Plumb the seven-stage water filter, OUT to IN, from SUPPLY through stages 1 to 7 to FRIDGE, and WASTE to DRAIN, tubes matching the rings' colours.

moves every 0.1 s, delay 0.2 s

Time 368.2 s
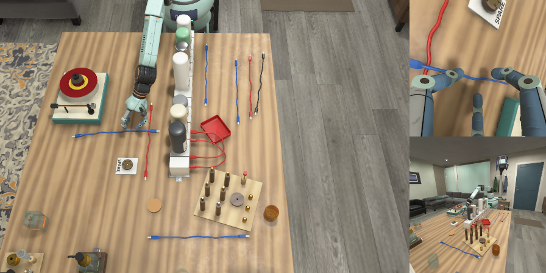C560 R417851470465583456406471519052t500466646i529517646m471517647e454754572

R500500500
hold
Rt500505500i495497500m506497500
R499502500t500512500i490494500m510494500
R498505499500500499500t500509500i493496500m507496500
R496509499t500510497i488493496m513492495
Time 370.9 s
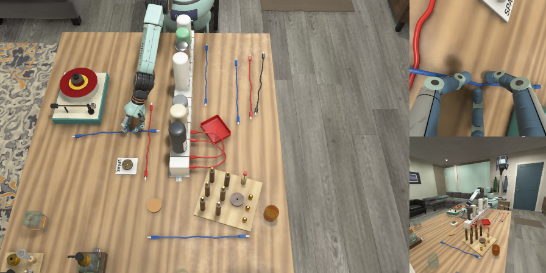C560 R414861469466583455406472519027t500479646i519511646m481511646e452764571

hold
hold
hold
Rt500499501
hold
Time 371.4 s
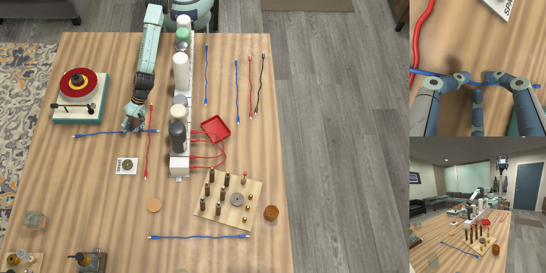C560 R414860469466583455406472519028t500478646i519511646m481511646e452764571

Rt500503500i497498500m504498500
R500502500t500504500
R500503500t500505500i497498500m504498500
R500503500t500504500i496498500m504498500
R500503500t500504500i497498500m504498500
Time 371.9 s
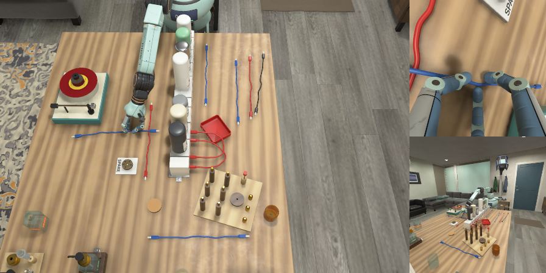C560 R414861469466583455406472519022t500481646i516510646m484509647e452764571

R499504500t500504500i496498500m504498500
R499505500i496498500m504497500
R499505500t500503501i496498500m504497500
R499505500t500503501i496497500m504496500
Rt500503501i496497500m505495499
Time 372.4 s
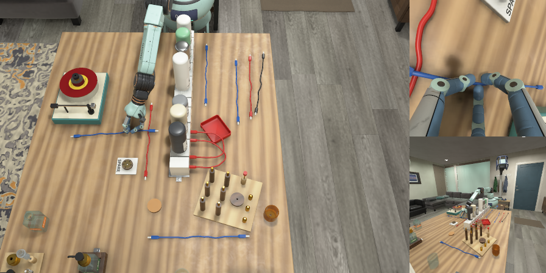C560 R415861469466583455406472519011t500487646i512507646m489508647e452765571

Rt500504500i496497500m505495499
Rt500504500i496498500m505494499
R498503501t500501500i496498500m505494499
R498499501t500499500i495497500m506493499
R498493500m507493498
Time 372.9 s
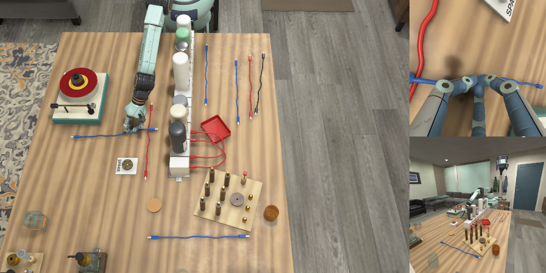C560 R415861469466583455406472519003t500491647i507504647m492508648e452765571

R499484500i494497499m507494498
R500475500t500515493i482491488m520488486
R500471500t500529481i466483468m535480466
R500473500t500538469i457478447m544476445
R500478500t500536470i458478448m542477447
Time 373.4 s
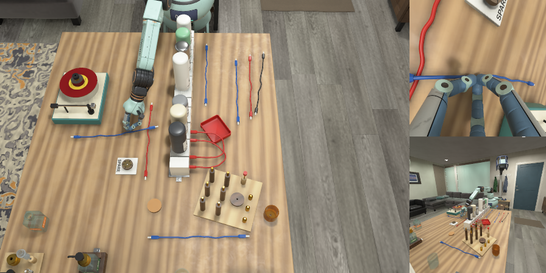C560 R414853469466583455406472519000t500491647i506501648m495502649e452759571

R500486501t500535471i458478449
R500494500t500534472m541476448
Rt500532474i459479452m539477452
Rt500527479i464482462m534479461
Rt500522484i469486471m528482470
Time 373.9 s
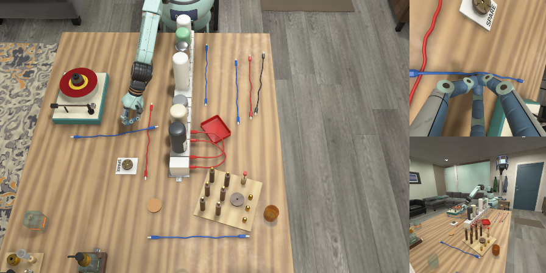C560 R414845469466583455406472519000t500494645i505501647m496502648e452752572

R500501501t500518487i473488476m524484475
R500504502t500501495i491498490m506494489
R499508504t500479500i516512499m482508498
R498513506t500470502i527518502m471514501
R498514507
R499510505i517510502m483510502
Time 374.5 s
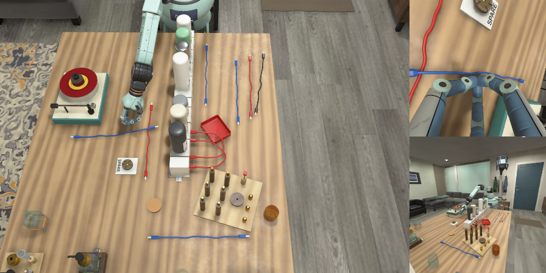C560 R414847470466583455406472519000t500490643i506503644m493503644e452752572

R499507504t500496500
Ri501500499m499502500
Rt500501500m501501500
Rt500501500
Rm502500500
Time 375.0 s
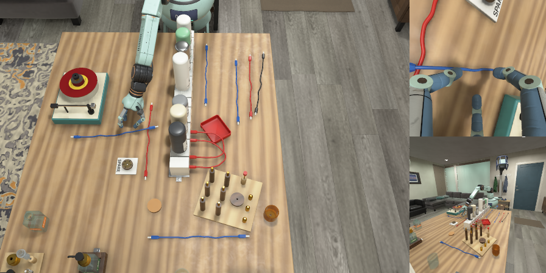C560 R413852473466583455406472519057t500464646i531519647m468517646e452753572

R500501499t500508500i492495500m508496500
R499503497t500510500i490494500m510495500
R498506494t500510500i490494500m510495500
R497509491t500502500i496497499m505498499
R496512490t500514495i482489491m519489491
R496512490t500501500i496498499m503498499
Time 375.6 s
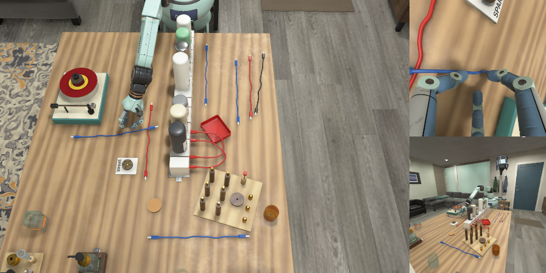C560 R413853471466583455406472519035t500474646i522513647m478513647e451756572

R497510492t500514495i482490491m518490491
R499507495t500497503i507504504m493504504
R499504498t500505499i494497498m506497498
Rt500494504i511506506m490506506
R500501500t500496502i507504503
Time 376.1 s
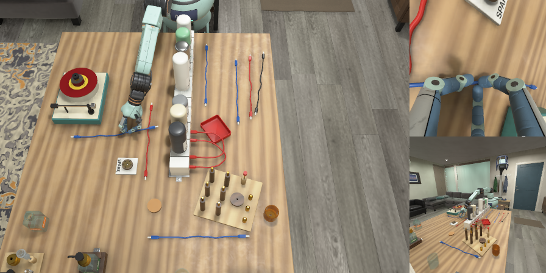C560 R412859467466583456406472519012t500483644i511506642m489506642e450767571

hold
Rm496502501
hold
R500502500
R500503500
R500503500
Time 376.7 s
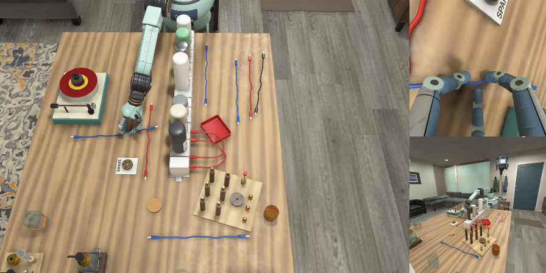C560 R411859467466583455406472519028t500478647i519511646m481511647e450768571

R500502500
R500503500
R500503500
R500503500
R500500500
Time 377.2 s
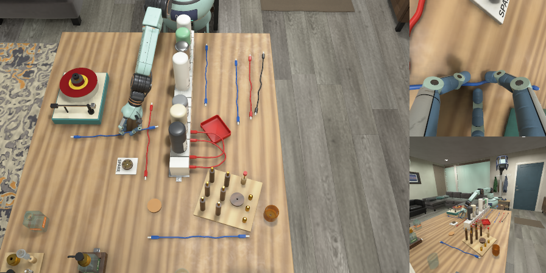C560 R411860467466583455406472519028t500478647i519511646m481511647e450770571

hold
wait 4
Rt500501500m501499500
R499501500t500505500i496498500m504498500
R499502500
R500503501t500505500i496498500m504498500
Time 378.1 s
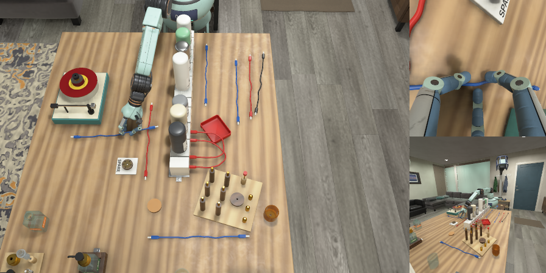C560 R412861467466583455406472519027t500479646i519511646m481511647e450770571

R500503501t500505500i496497500m504497500
R500503500t500504500i496497500m504497500
R499504500t500504500m504497500
R499505500t500504500i496498500m504497500
Rt500504501i496498500m504496500
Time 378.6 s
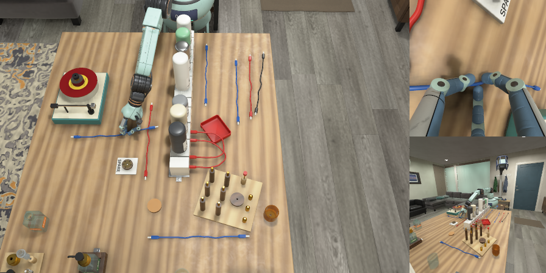C560 R412861467466583455406472519013t500487646i513507647m487508647e450770571

R499505501t500504501i496498500m504496500
Rt500504500i496497500m505495499
Rt500500499i496497500m505494499
R499504501t500499500i496497500m506493499
R499501501i495497500m501496499
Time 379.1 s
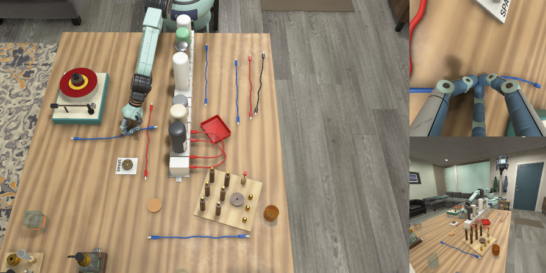C560 R412861467466583455406472519004t500491647i508504647m491509648e450770571

R500496500i495497499m501497498
R500487500i494497499
R500478500t500515492i483491488m521487487
R500472501t500524485i473485476m532481475
R500471501t500520488i478488481m527484480
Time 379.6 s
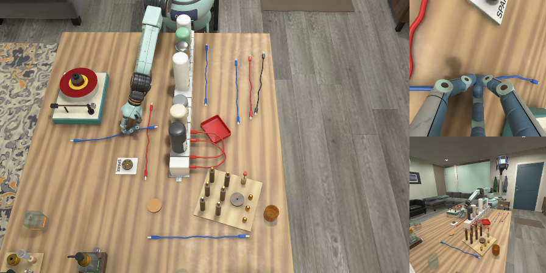C560 R411858467466583455406472519002t500489648i504501648m491506648e450768571

R500476500
R500483500500501499500
R500491500
hold
hold
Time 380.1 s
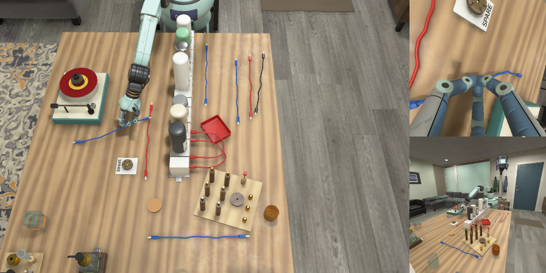C560 R411845467466583455406473520000t500491647i504500647m493504648e451757572

R500500500
hold
hold
R500499500
R501495500499499501500
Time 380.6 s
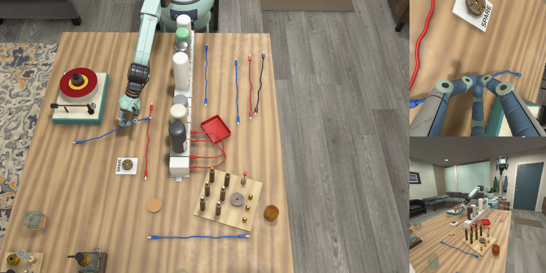C560 R411845467466583456406473520000t500491647i504500647m493504648e451756572

R504489501498499502500
R508477501497499503500
R511465501495498504500
R514455502493498505500
R515449503492498506500
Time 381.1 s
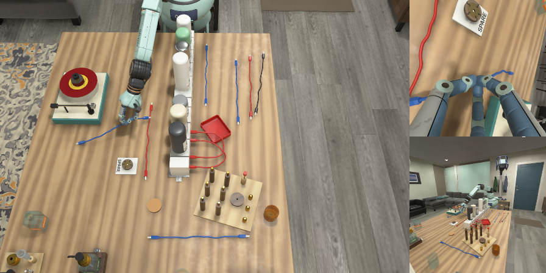C560 R413838467464580452407470520000t500491647i504500647m493504648e452750573

R516447503492498506500
R517447502492497506500
R516448502491497506500
R515449502491498505500
R516447502491498505500
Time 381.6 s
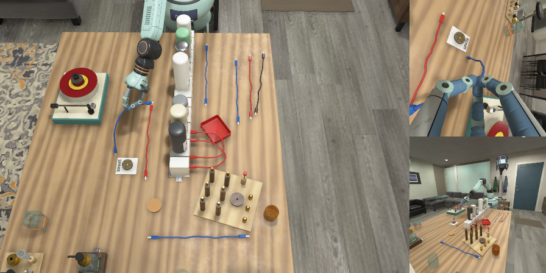C560 R422810468459567439409463520000t500491647i503501646m493504648e459726581

R515447502492497506500
R515448502491497506500
R516448502491498505500
R516448502491498505500t500521488i476487480m528484478
R516447501491497506500t500524484i472485474m532481472
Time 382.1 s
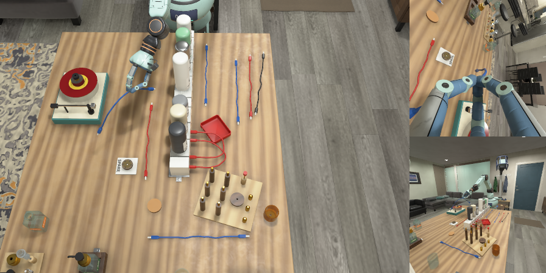C560 R430781469456552426412458522000t500491647i503501646m493504648e465710592

R515448502491497505500t500519489i478488482m526485480
R515448502491498505500
R516448502491498505500t500522486i474486477m530483475
R516450502491497505500t500525483i471484472m534480470
R519454505491496505500t500529479i468482466m537479464
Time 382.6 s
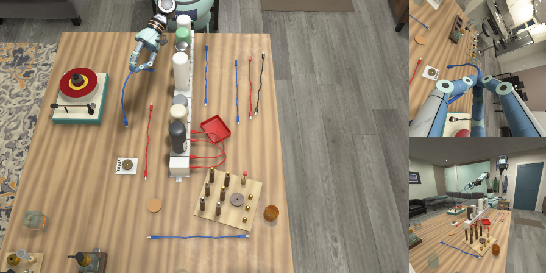C560 R439752469456534417415454526000t500491646i503501646m493504648e469699602

R524462508492495504500t500531476i465480461m539477459
R532474513494494502500t500534472i462479454m541476452
R539486519496492502500t500535471i461479452m542476450
R544494523497491501500t500531476i464481460m539478458
R548498525498490501500t500526482i469483470m534480468
